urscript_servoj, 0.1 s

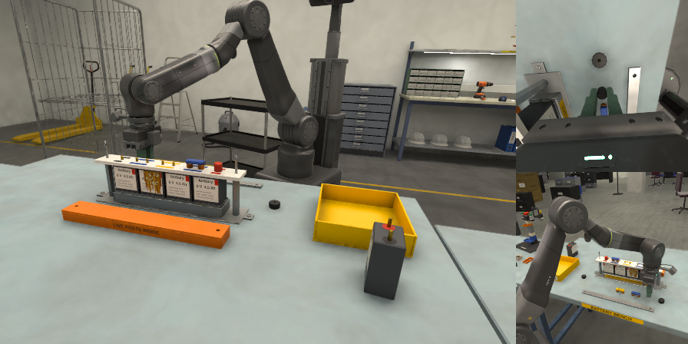R joints 10 43 70 0 67 -124, 609 -167 38, -1 0 -100, -92 -40 0, 17. Torso joints 375. Base. Camera 1039 566 321, -75 -58 -33, -62 78 3
servoj([0.1822, 0.7585, 1.2207, 0.0003, 1.1668, -2.1662])
rq_move(215)
set_torso([0.375])
set_base([0.000, 0.000, 0.0000])

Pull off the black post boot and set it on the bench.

servoj([0.1811, 0.7808, 1.2407, 0.0000, 1.1211, -2.1649])
rq_move(255)
set_base([0.000, 0.000, -0.0001])
